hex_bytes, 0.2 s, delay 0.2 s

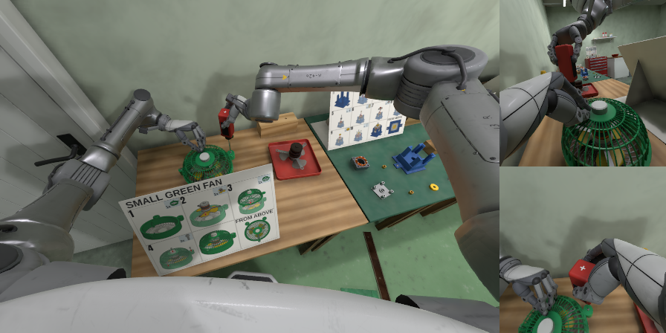R -90 490 541, -62 78 5, 7 0 100, 36, tips 14 23 134, 25 75 135, 6 76 135, -11 72 131. L -197 599 496, 47 77 -42, -88 39 -26, 0, tips 18 -44 134, 25 -55 135, 7 -54 135, -10 -58 131. Base. Head 5 56. Camera 732, 0 83 56, 100 0 0

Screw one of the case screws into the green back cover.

7E27F7825800800800CC5800800800800800800800800800800800800800800800800800800FFF800800800800800800800800800800800800800800800800800
